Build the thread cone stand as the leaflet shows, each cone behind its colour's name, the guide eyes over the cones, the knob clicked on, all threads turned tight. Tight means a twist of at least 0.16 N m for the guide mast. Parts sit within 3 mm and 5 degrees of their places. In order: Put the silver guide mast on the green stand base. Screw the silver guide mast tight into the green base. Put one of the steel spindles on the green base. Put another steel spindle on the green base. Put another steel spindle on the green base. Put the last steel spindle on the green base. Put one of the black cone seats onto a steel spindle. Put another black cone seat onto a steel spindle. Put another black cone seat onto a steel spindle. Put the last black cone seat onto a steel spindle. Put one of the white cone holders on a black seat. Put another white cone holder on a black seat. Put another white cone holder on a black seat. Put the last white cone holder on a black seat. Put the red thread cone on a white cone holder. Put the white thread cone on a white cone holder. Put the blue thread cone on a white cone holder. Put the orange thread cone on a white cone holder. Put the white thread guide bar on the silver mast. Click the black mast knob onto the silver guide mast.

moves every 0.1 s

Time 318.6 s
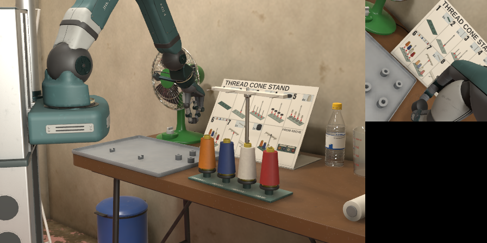C511 R512579689500600501567500574008t515529624i515560625m506544564e460457626

R543467487500508500500
R542466485500508500500
R540465482500508500500
R538465478500508500500
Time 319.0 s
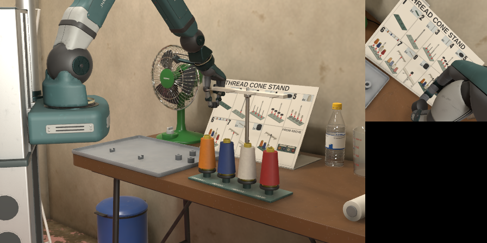C511 R528565683500600500575500566008t515529624i515560625m506544563e460453618

R534465472500508500500
R529465468500509500500
R524464464500509500500
R520465460500508500500
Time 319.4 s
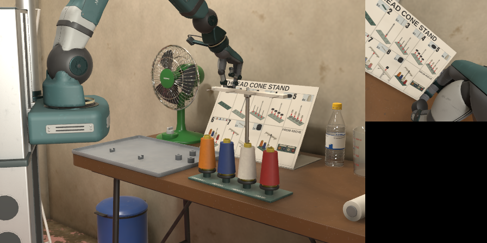C511 R538552672500600501582500557008t515529624i515560625m506544563e457449610

R517466458499508500500
R515467457499509500500
R514467456500509500500
R514471456500509500500
